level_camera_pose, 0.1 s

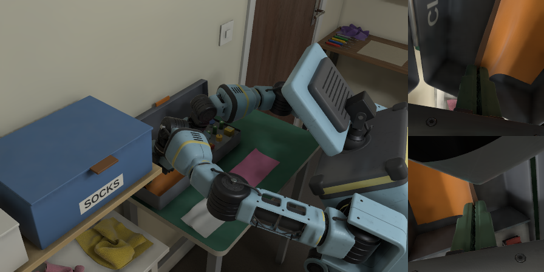R -19 911 1153, -27 96 8, -77 -27 57, 2. L -133 910 1002, -39 91 -10, 77 26 -59, 2. Base. Camera 966, 3 59 81, 100 -6 0
R495728538473596508423473557002 L467727501461591490577526441002 B500500500

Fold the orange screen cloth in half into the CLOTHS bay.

R493730539474596508422474557003 L465730502461592489577526441003
